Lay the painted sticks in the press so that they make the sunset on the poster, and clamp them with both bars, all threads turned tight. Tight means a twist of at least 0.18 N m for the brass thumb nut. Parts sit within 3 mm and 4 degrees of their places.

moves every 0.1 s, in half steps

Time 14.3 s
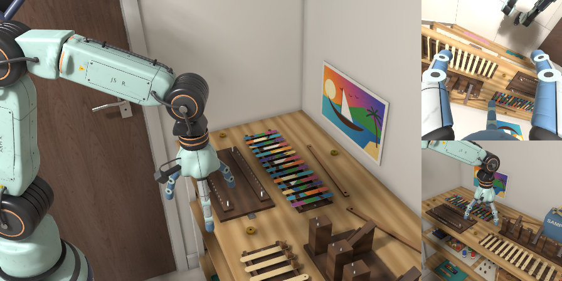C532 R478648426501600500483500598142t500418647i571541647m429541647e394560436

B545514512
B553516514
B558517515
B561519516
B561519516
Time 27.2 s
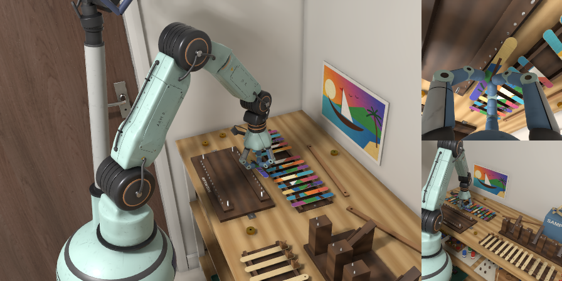C532 R515711536501600501587499549010t500478633i506506633m492505633e470585495

R461500447500404500500
R461498447497402500500
R461498447497402500500
R461502447500404500500
R462510445500406500500
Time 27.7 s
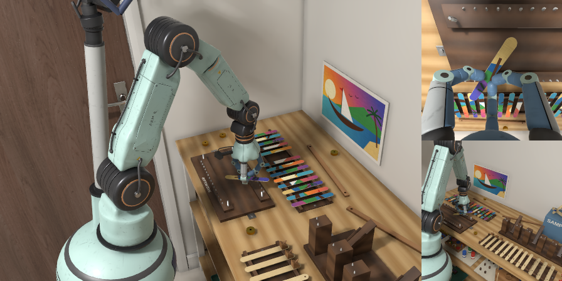C532 R504711521501600501514499599010t500478633i506506633m492505633e463579487

R467520452497414500500
R479534472497446500500
R490540490500476500500
R497526497
hold
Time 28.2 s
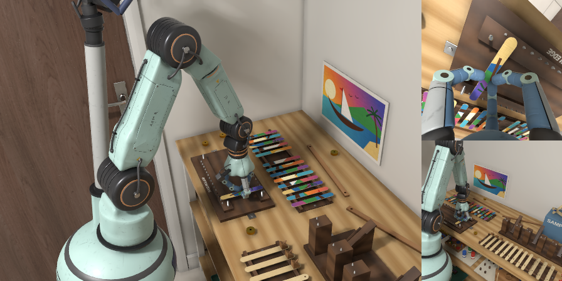C532 R499718514500600501471500596010t500478633i506506633m492505633e465580487

hold
hold
hold
R500504500
R500510500500498500500
R500512500
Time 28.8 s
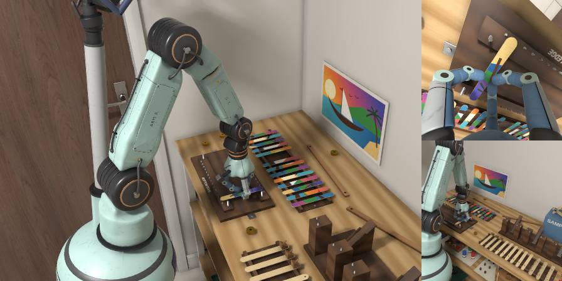C532 R498719514500600501470500596010t500478633i506506633m492505633e466581488

R502508501i496496497
R500506500t500504498i500498498m500499498
Rt500501499i508503500m493503500
Rt500499499i513505500m488506500
Ri514506501m488506501
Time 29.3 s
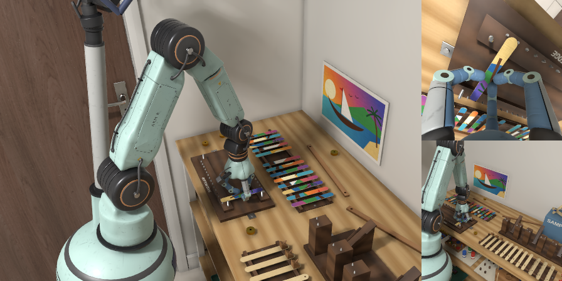C532 R498721514500600501470500595017t500479633i512507632m488508632e467581489

Rt500498500
Ri504502500
R500498500m499500500
R503484500
R510468500
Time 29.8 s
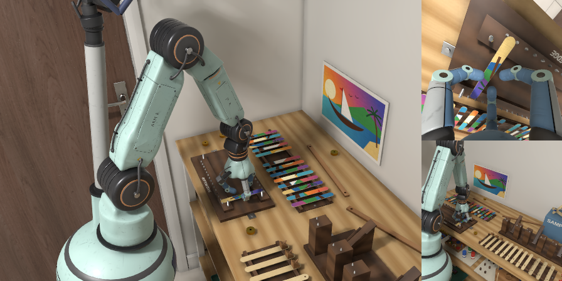C532 R499719514500600501470500595031t500477633i520511632m480511633e466581488

R536466504
R563472508
R585486510499500502500
R594496512
R595500511
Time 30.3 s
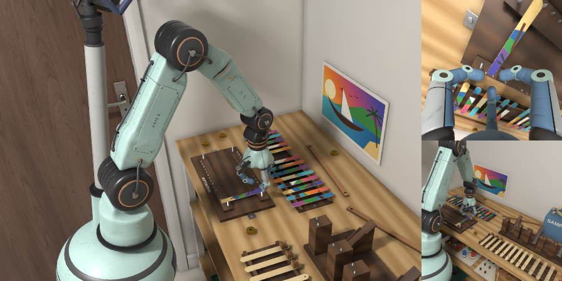C532 R516713516500600500470500595030t500477633i520511632m480511633e470583488

R595500511
R595502511
R595504511
R589508511
R578516509
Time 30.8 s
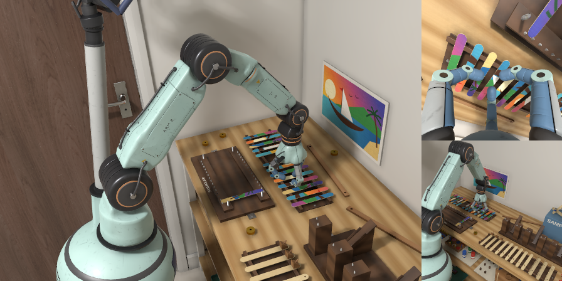C532 R542714519499600500470500595030t500477633i520511632m480511633e484594491

R552526506
R523532503
R504522501
hold
hold
